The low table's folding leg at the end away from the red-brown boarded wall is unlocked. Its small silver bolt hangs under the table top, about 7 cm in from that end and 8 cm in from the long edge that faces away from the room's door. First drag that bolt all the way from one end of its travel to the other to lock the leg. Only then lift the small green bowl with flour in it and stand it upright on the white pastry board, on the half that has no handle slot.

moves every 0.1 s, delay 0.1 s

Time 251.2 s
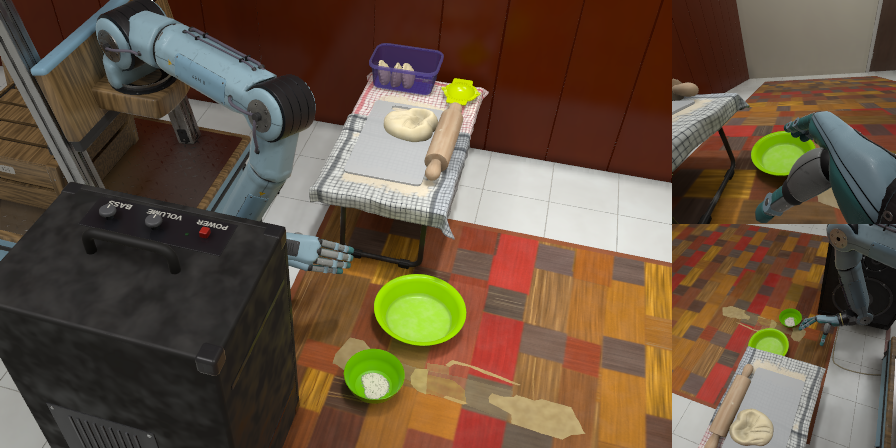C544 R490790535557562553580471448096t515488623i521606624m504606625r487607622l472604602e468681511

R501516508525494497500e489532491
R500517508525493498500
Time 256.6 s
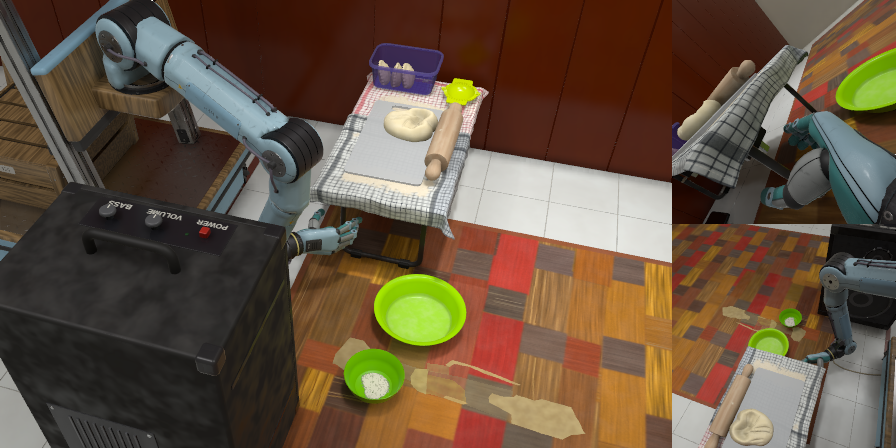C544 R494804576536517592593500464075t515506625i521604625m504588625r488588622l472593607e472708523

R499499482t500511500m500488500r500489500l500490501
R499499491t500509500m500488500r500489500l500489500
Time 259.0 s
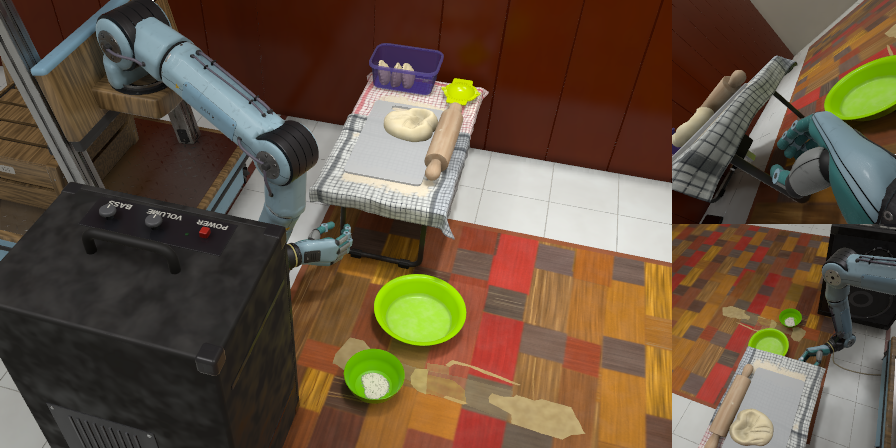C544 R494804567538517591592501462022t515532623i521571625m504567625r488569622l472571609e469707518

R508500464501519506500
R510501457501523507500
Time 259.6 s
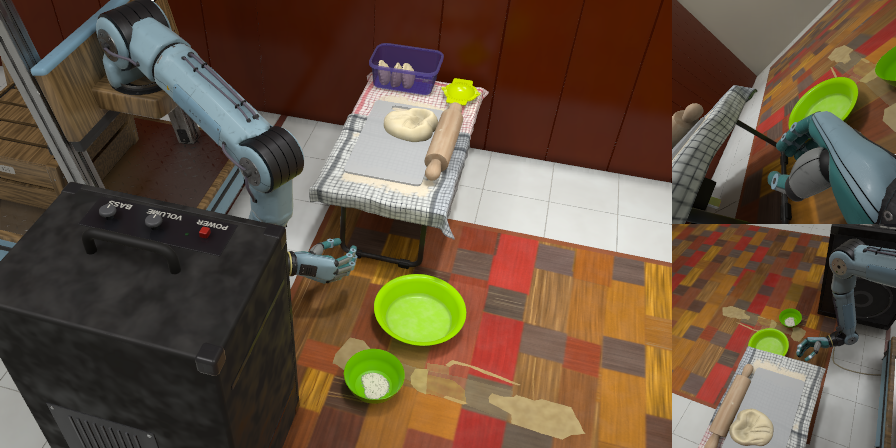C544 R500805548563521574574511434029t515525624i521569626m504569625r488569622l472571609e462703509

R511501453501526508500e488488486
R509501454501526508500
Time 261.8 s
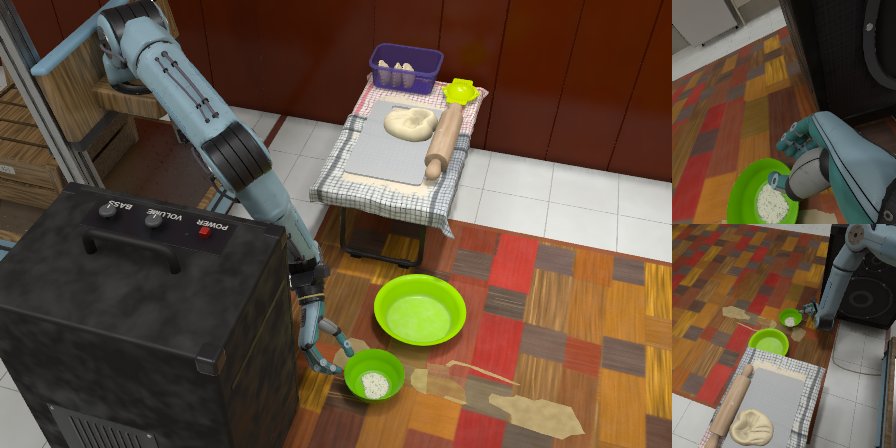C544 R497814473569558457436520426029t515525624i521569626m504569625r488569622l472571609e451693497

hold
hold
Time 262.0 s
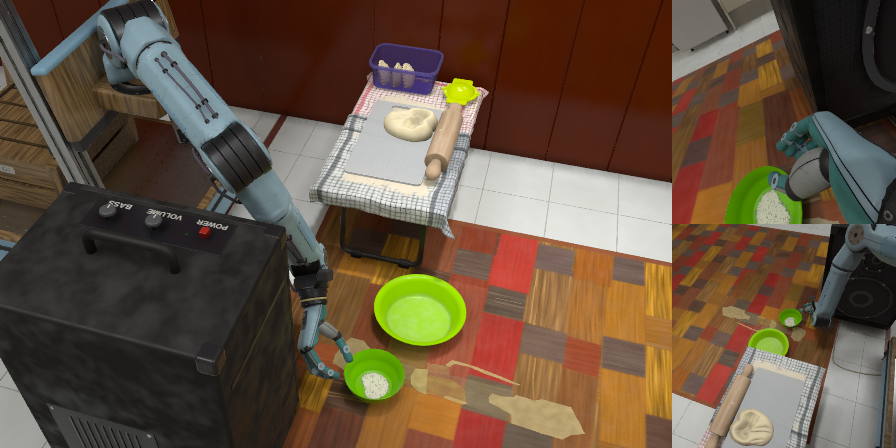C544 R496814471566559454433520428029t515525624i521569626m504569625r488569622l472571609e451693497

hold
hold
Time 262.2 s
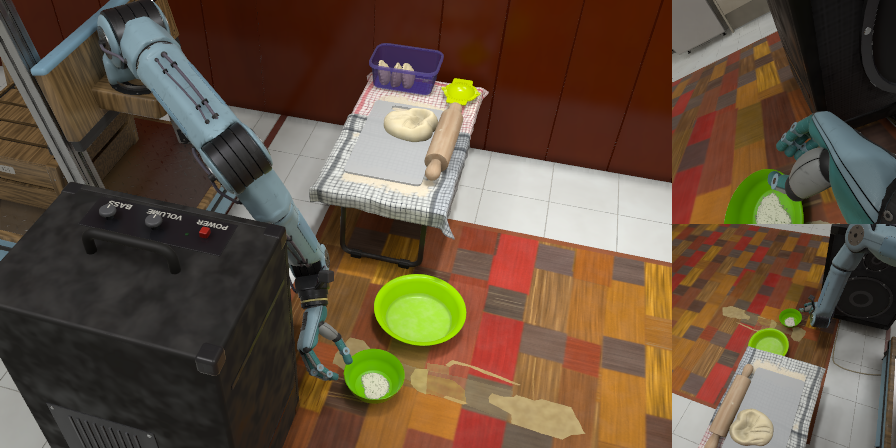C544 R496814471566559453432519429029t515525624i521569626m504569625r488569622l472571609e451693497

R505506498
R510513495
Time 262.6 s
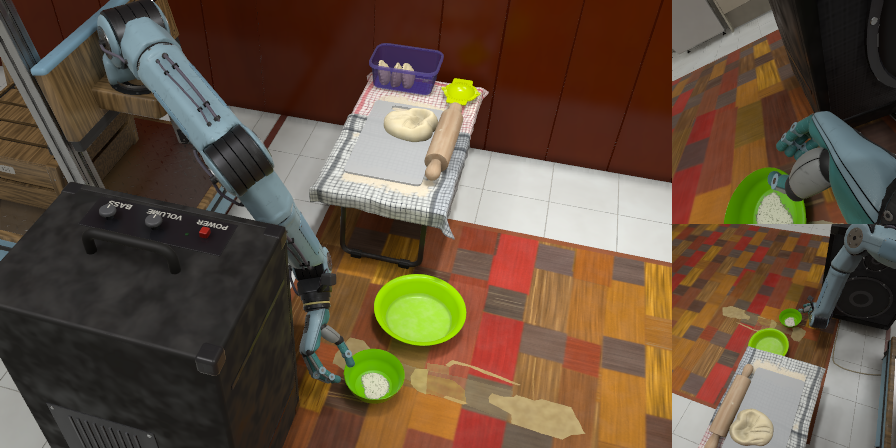C544 R498818470566559453432519429029t515525624i521569626m504569625r488569622l472571609e452697499

R515530492
R512529494
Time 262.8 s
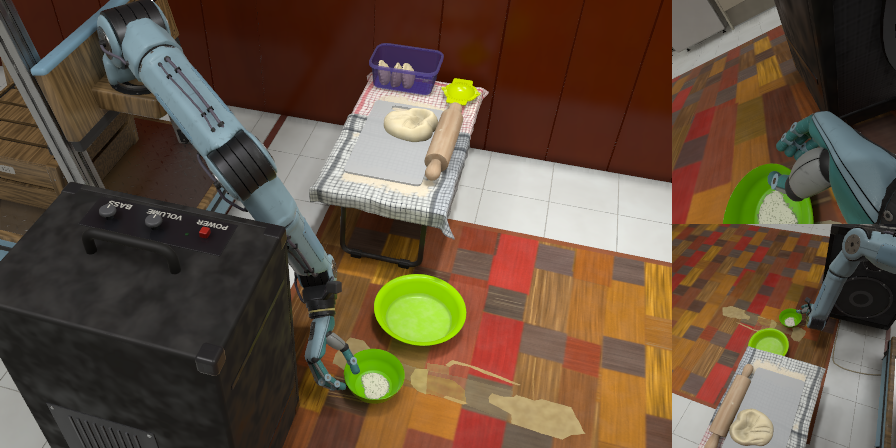C544 R501823469566559453432519429029t515525624i521569626m504569625r488569622l472571609e453702501

R507525496
R504520498
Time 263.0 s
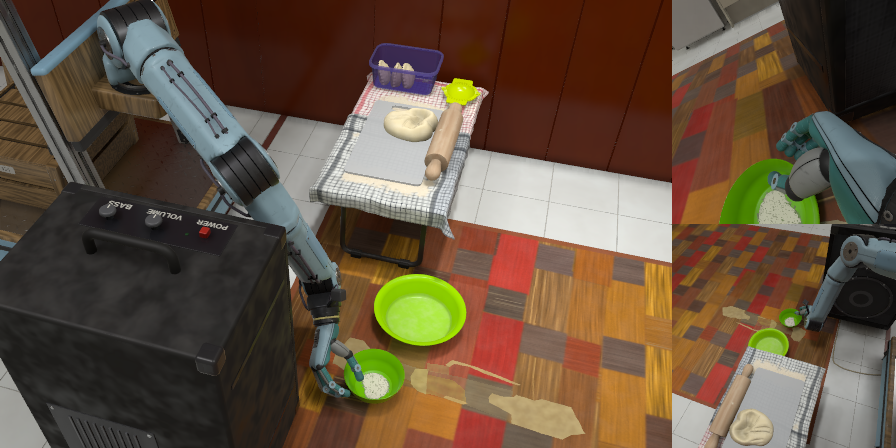C544 R503827468566559453432519429029t515525624i521569626m504569625r488569622l472571609e453706503

R501512498
hold
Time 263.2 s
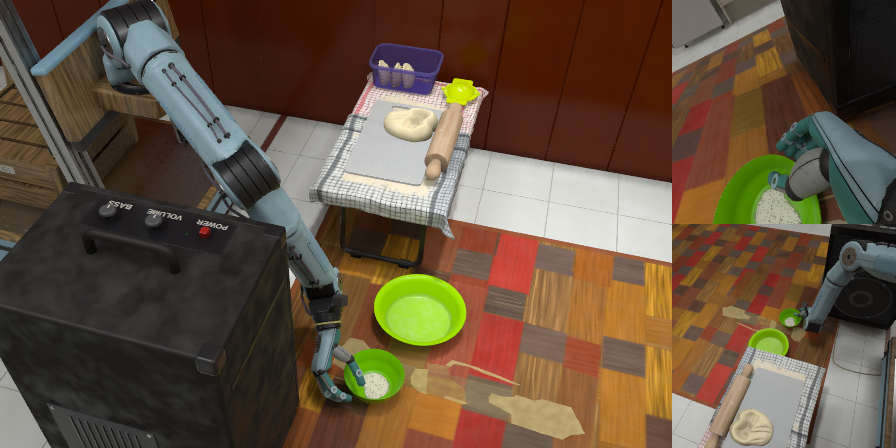C544 R503830467566559453432519429029t515525624i521569626m504569625r488569622l472571609e453709504

hold
hold
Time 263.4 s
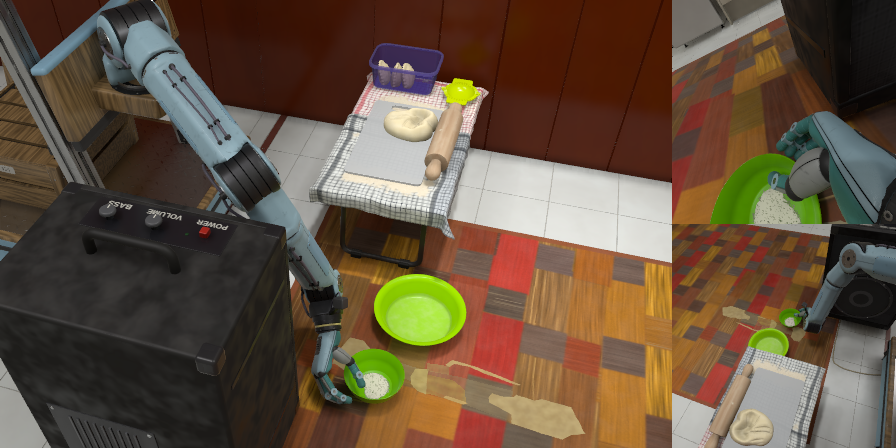C544 R503831467566559453432519429029t515525624i521569626m504569625r488569622l472571609e453710504

hold
Rt500502500i500497500m500499500r500498500l500498500
Rt500506500i500493500m500495500r500494500l500495500
Rl500495500
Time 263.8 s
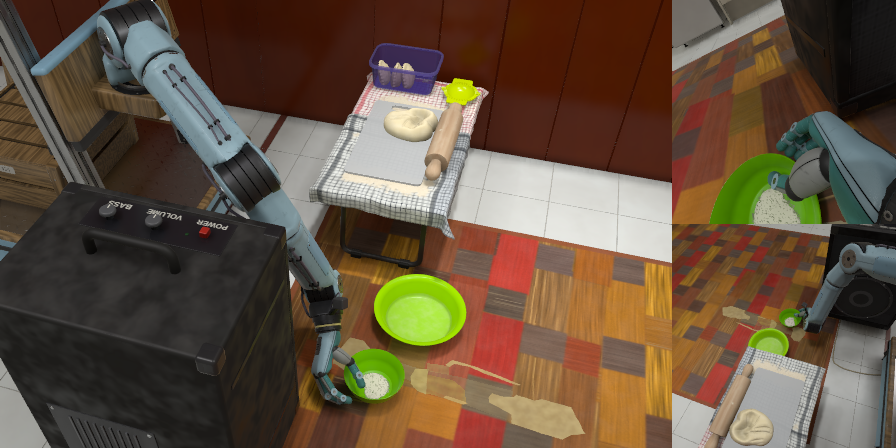C544 R503831467566559453432519429027t515526624i521568626m504568625r488568622l472570609e453710504

Rt500505500i500493499m500495500r500494500l500494500
Rt500504500i500493499m500495500r500494500l500494500
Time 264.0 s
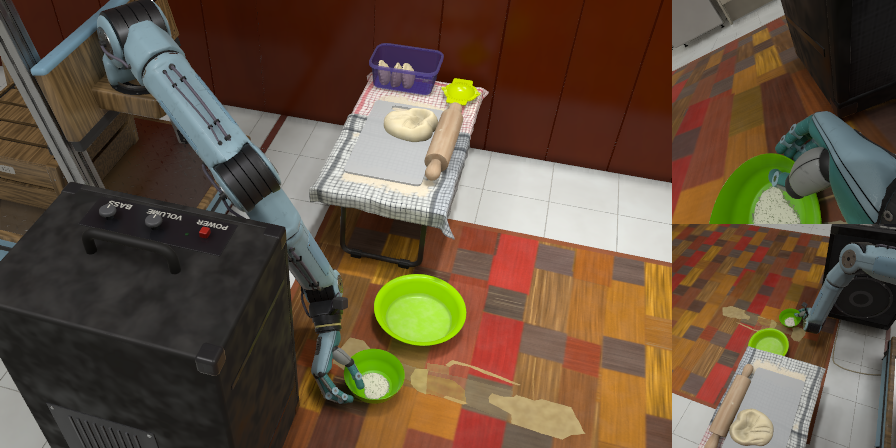C544 R503831467566559453432519429019t515530624i521563626m504565625r488564622l472567609e453710504

Rt500504500i500494500m500495500r500494500l500494500
Rt500504500i500496500m500495500r500494500l500494500
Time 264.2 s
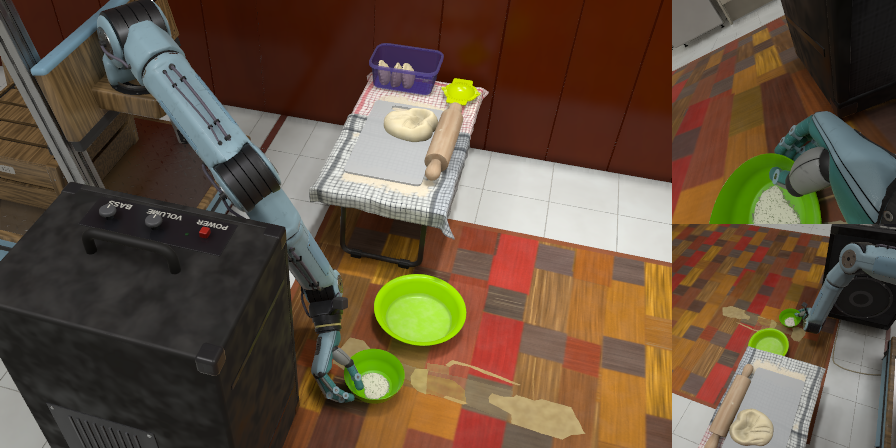C544 R503831467566559453432519429015t515532624i521560625m504563625r488562622l472564609e453710504

Rt500505500i500495500m500495500r500494500l500494500
Rt500505500i500494500m500495500r500494500l500494500
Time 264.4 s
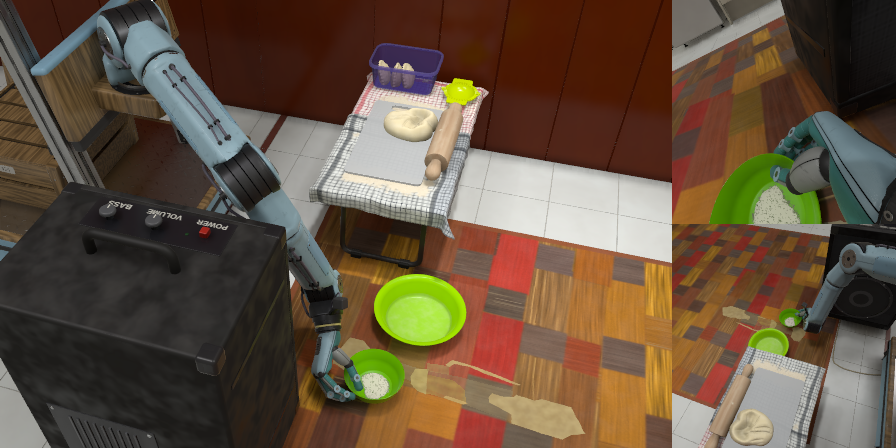C544 R503831467566559453432519429008t515535624i521556625m504559625r488557622l472559610e453710504

Rt500505500m500495500r500495500l501495500
Rt500505500m500495500
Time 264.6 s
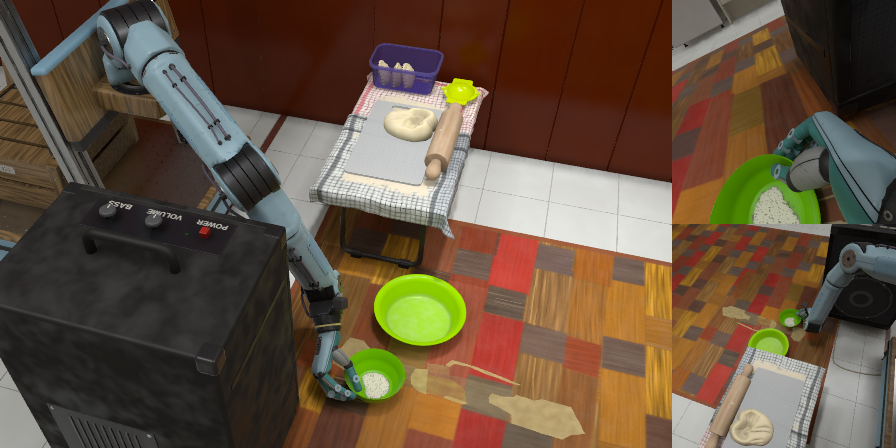C544 R503831467566559453432519429003t515537625i521554626m504556625r488553622l472555610e453710504

Rt500502499m500500499r500497499l500497500
Rt501510496i500493497m500499499r500496499l500496500
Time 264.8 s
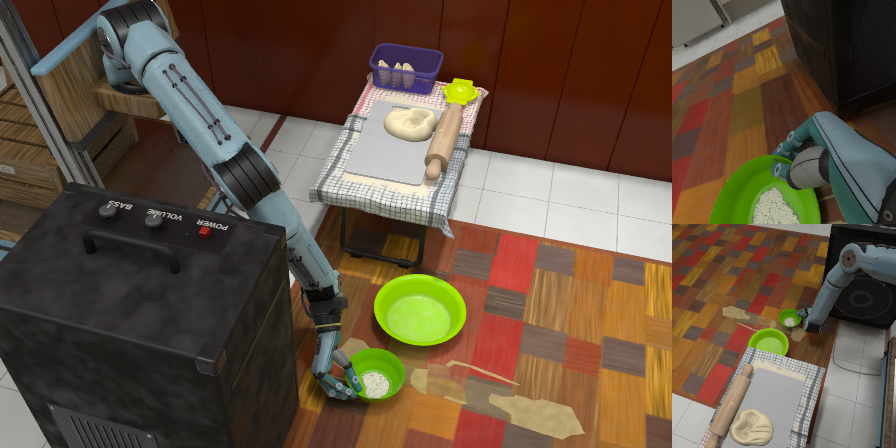C544 R503831467566559453432519429000t515538625i521553626m504553626r488551622l473553610e453710504

Rt502517493i499489496m500498498
R500497500t502522491i499487494m500496498r500498500
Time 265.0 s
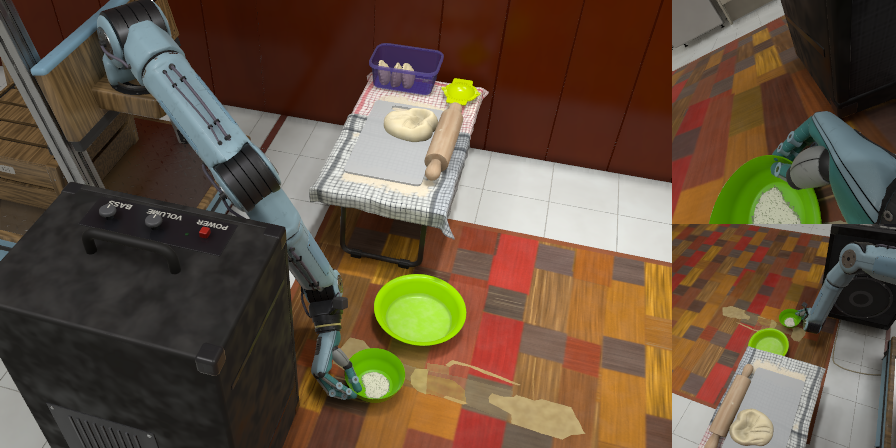C544 R503831467566559453432519429000t515539624i521553626m504554625r487549621l472551610e453710504

R500488501i499486494
R501476502m500495498r501497499
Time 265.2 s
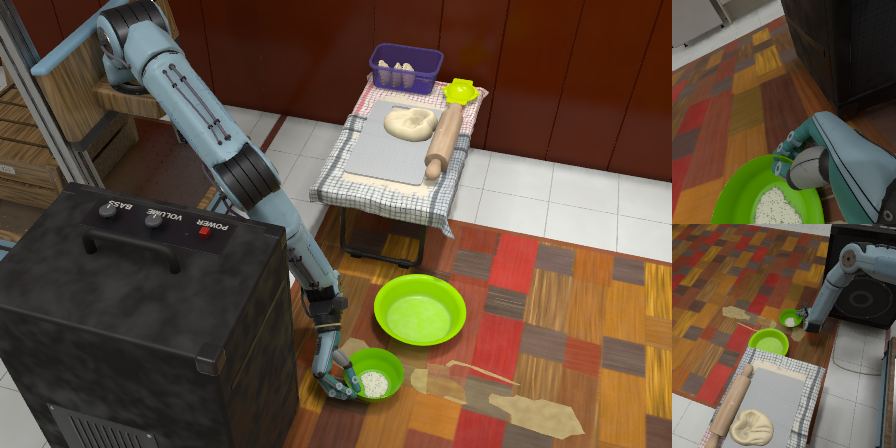C544 R503831467566559453432519429000t515540624i521553626m504553624r487548622l472550610e453709504

R501462506
R502453510r501496498
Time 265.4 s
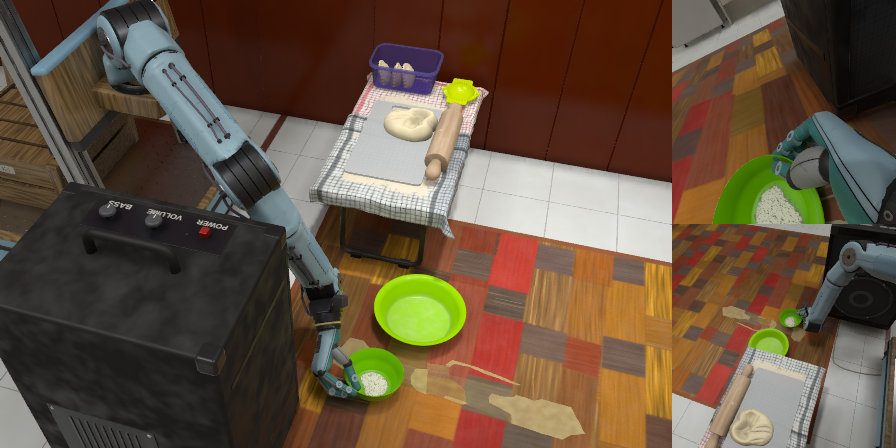C544 R503827468566559453432519429000t515540624i522552626m504553624r488549622l472550610e454705502

R502451514
R503455516
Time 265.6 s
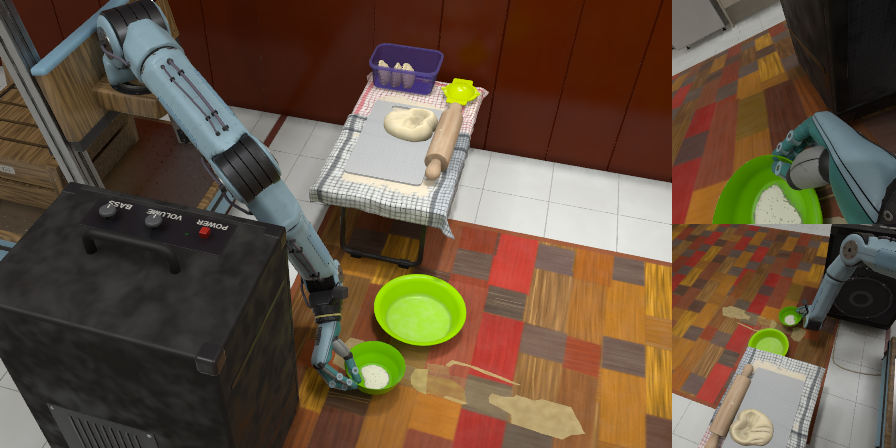C544 R503820469566559453432519429000t515540624i522552626m504553624r488548622l472550610e454697501

R503462514
R502471512
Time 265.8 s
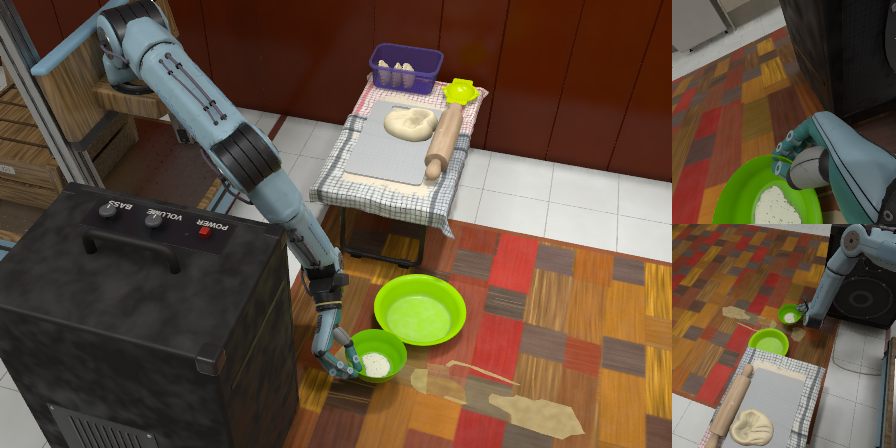C544 R504813472566559453432519429000t515540624i522552626m504553624r488548621l472550610e455691500

R502481507
hold
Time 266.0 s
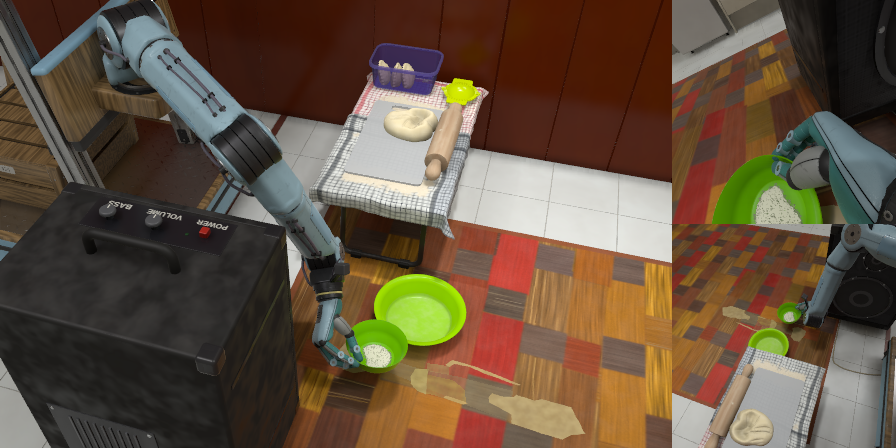C544 R504808474566559453432519429000t515540624i522552626m504553624r488548621l472550610e456688500

hold
hold
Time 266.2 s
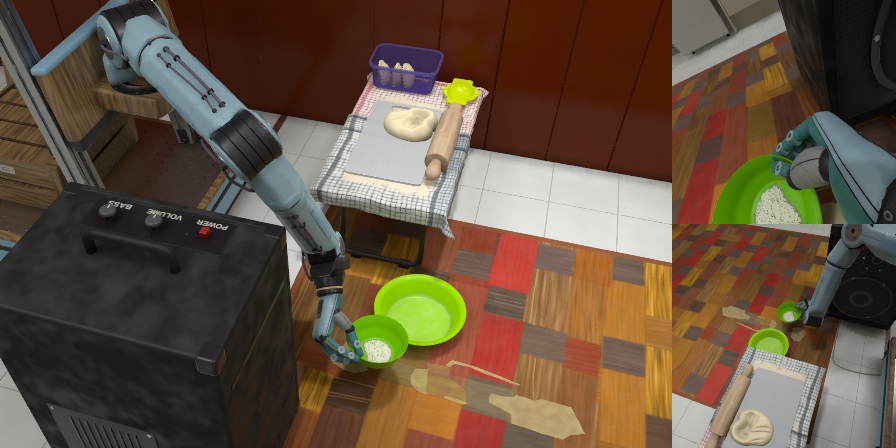C544 R504807474566559453432519429000t515540624i522552626m504553624r488548621l472550610e456688500

hold
R501489507500498500500e498493498
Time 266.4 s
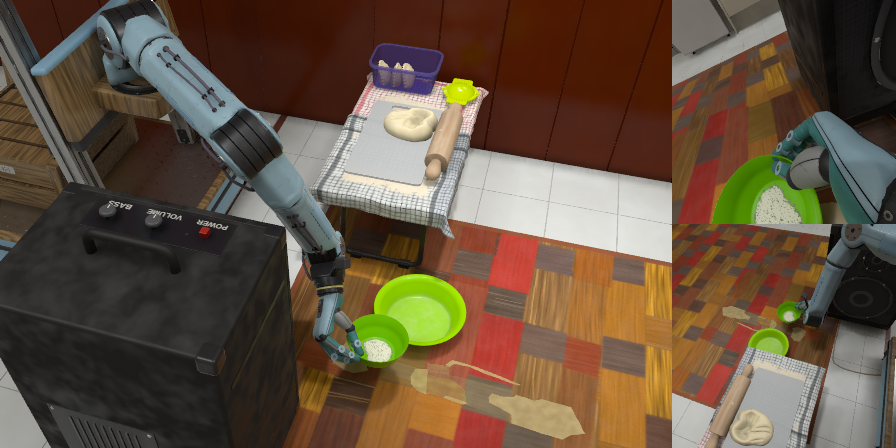C544 R504807474566559453432519429000t515540624i522552626m504553624r488548621l472550610e456688500

R502480515500495500500
R504467526500492500500
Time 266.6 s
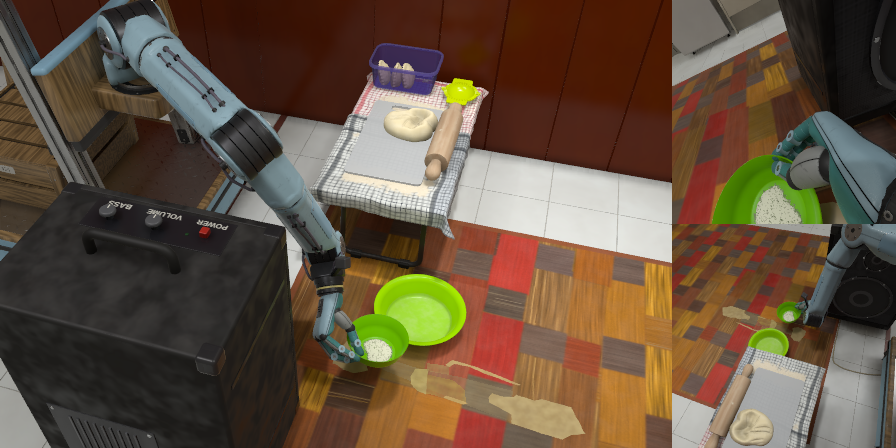C544 R505806475566559454433519428000t515540624i522552626m504553624r488548621l472550610e455686500

R506458534501490500500
R508451540501489499500
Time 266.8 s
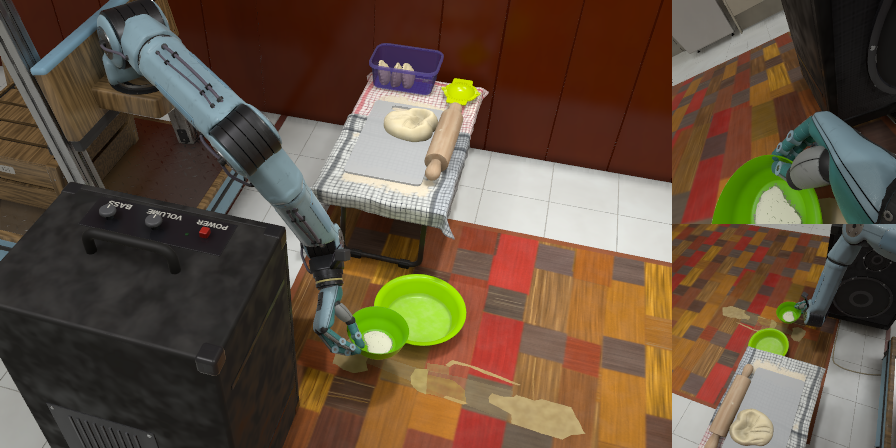C544 R505801479568559457436519425000t515540624i522552626m504553624r488548621l472550610e456680500

R508447543501488499500
R508445545500487499500
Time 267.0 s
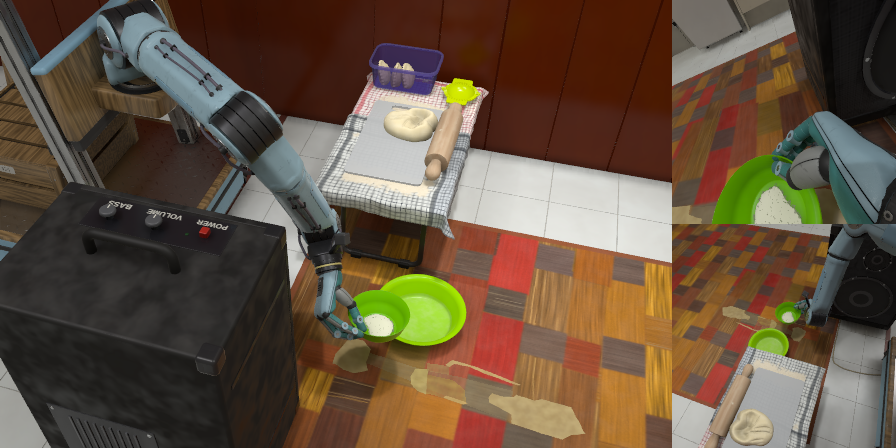C544 R506793486571559461441520422000t515540624i522552626m504553624r488548621l472550610e457673501

R509444546500486499500
R509444546500486499500
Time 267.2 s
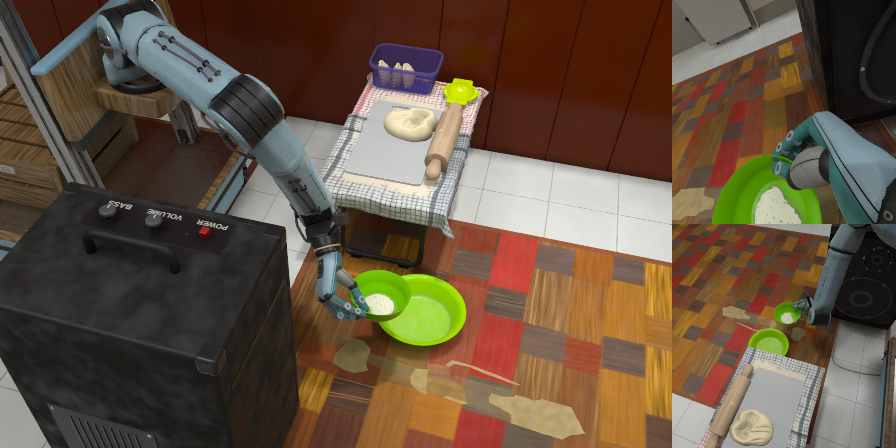C544 R508785493574559467447520418000t515540624i522552626m504553624r488548621l472550610e458665503

R509445547501487500500e501452513
R509448549501486500500
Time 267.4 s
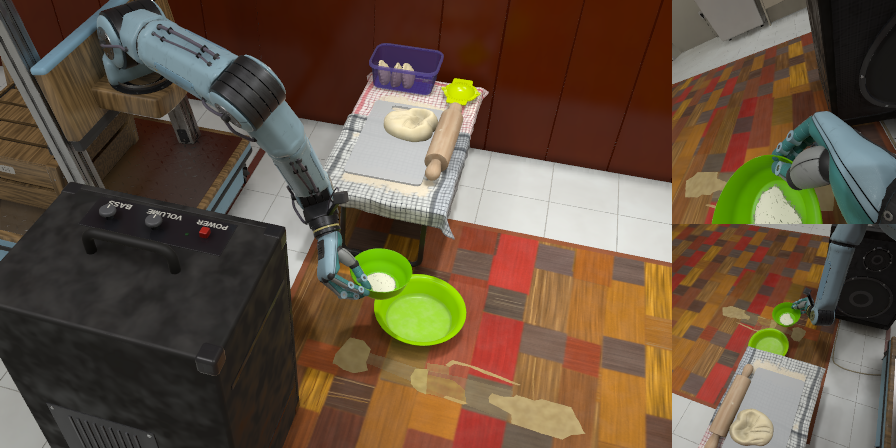C544 R509776500576559472453521414000t515540624i522552626m504553624r488548621l472550610e458657505

R510451552501486500500
R511456555501485499500
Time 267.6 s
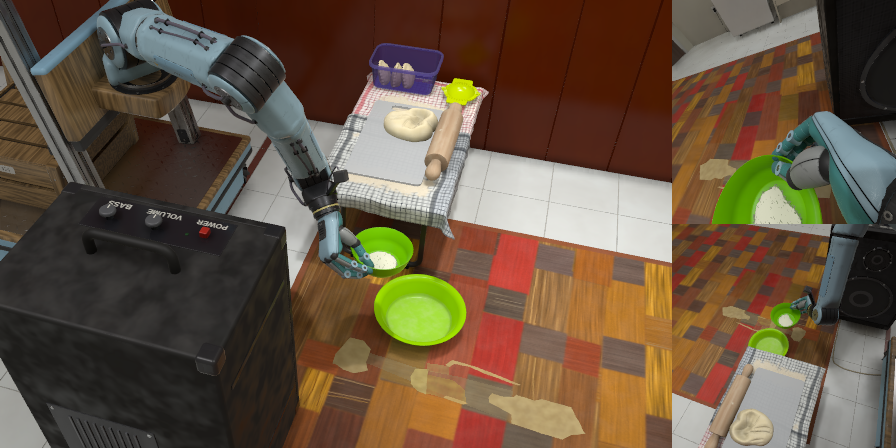C544 R511768508578559478459521411000t515540624i522552626m504553624r488548621l472550610e458650507

R511461559500484499500
R512468562500484499500
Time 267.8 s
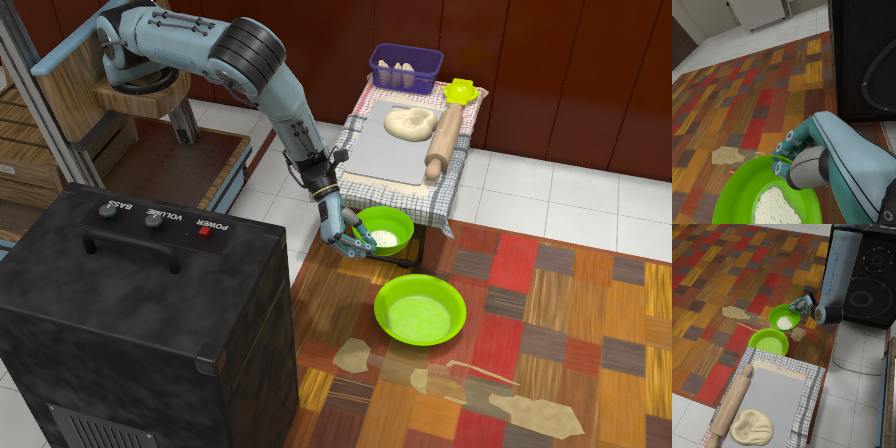C544 R513762517579559485467522408000t515540624i522552626m504553624r488548621l472550610e460644511

R512474565500484499500
R513481567501484500500e518491525
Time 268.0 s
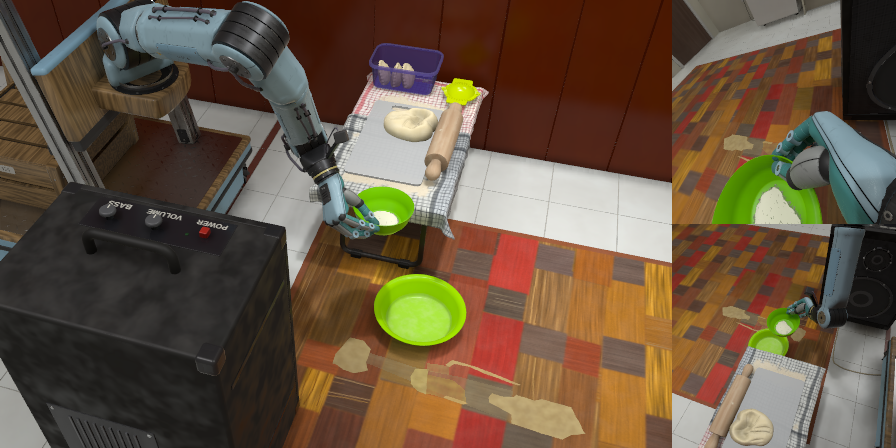C544 R515757527581559492475522406000t515540624i522552626m504553624r488548621l472550610e462641515

R513487568500484500500
R514493569500483500500
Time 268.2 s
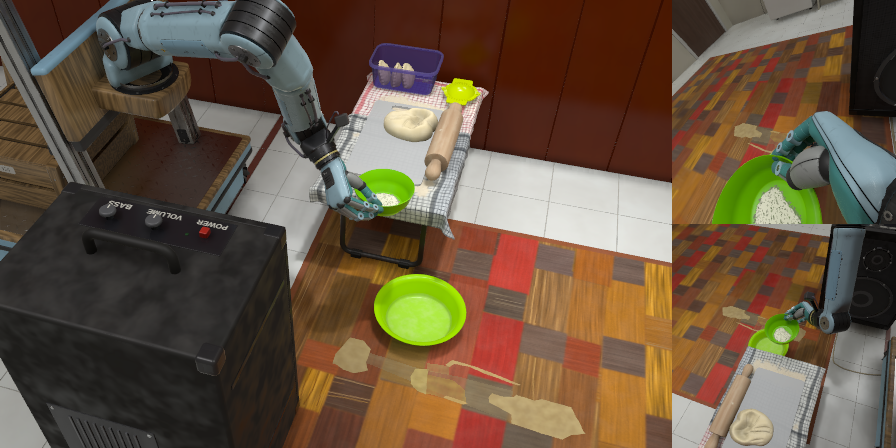C544 R517754538581559499483522404000t515540624i522552626m504553624r488548621l472550610e465640519

R514499569500483500500t502519492i497486494m501495497r501496498
R514502569500484499500
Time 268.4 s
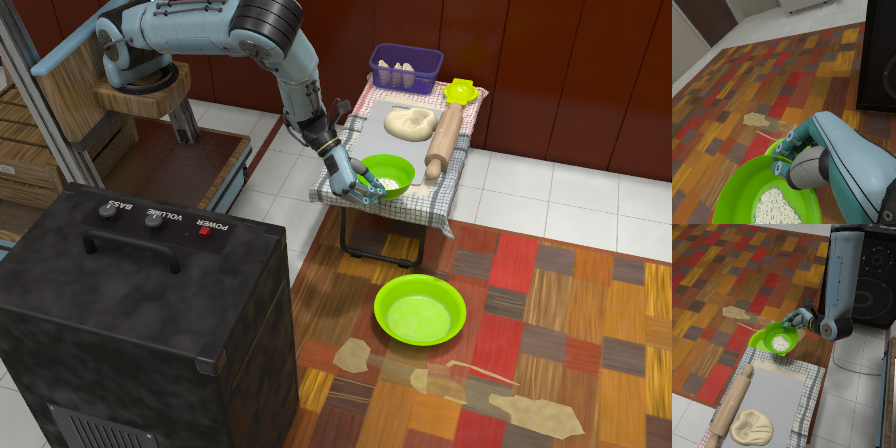C544 R519753549581559506492522403000t515540624i522552626m504553624r488548621l472550610e469641524

R514504569500484499500
R514504569500484500500
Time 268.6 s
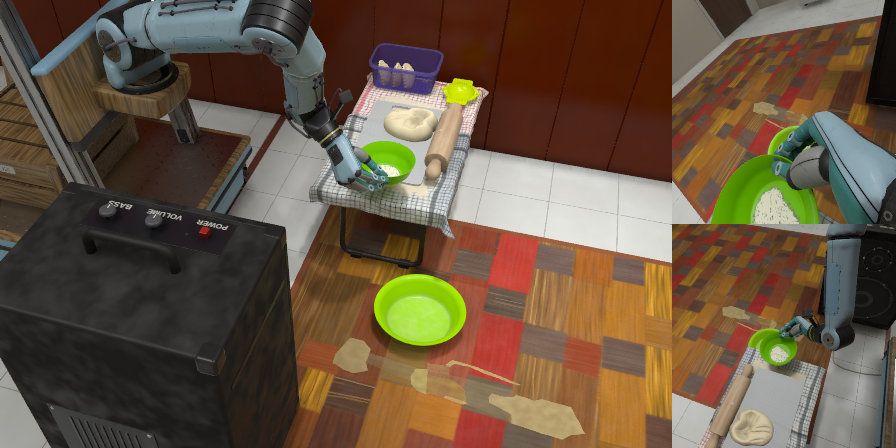C544 R521754560580559513500522402000t515540624i518553626m504552624r488546620l472550610e474643529

R514505568501484500500i502486495m500497499r500499500e524515532
R513508562501486500500
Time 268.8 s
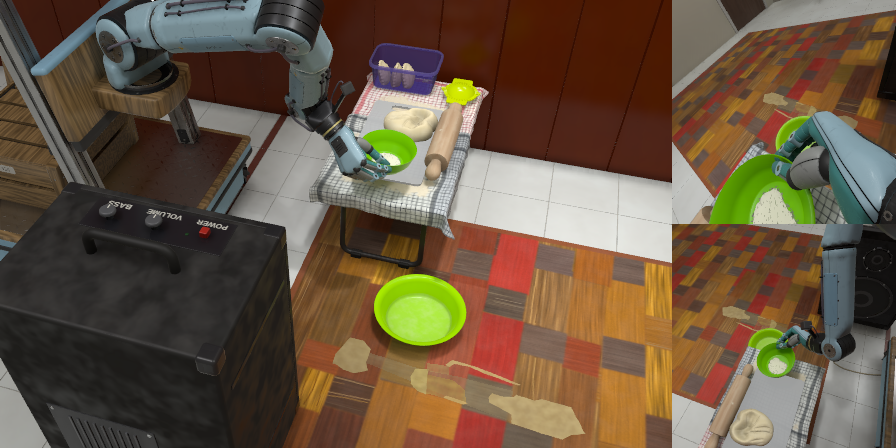C544 R523755571578559520509522403000t515540624i518553626m504552624r488546620l472550610e478645535

R510514553501488500500
R506522536500492500500i498486494m500496498r500498499
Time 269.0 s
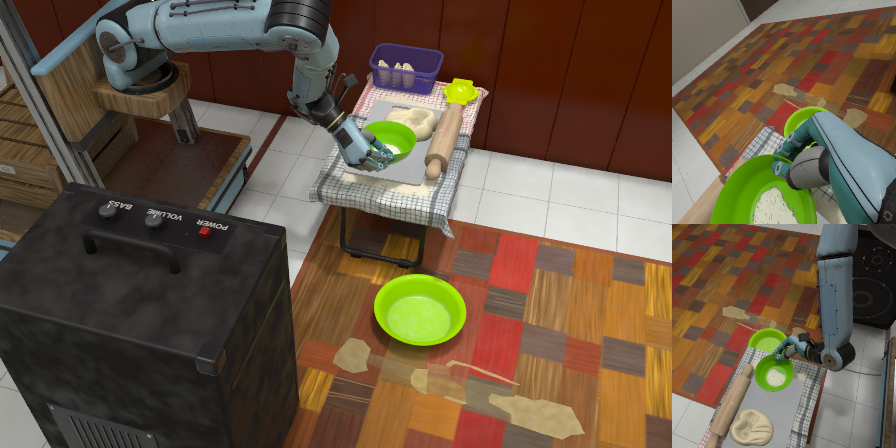C544 R525756581577559526516522404000t515540624i522552626m504552624r488547621l472550610e482648539

R503527520
R501527508
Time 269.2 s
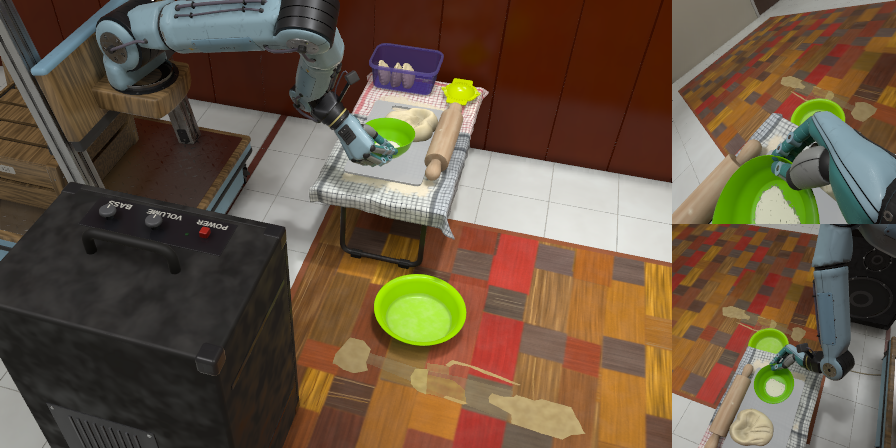C544 R526760587575559530520522405000t515539624i521552626m504552624r488547621l472550610e484652542

R500522502
R500514500
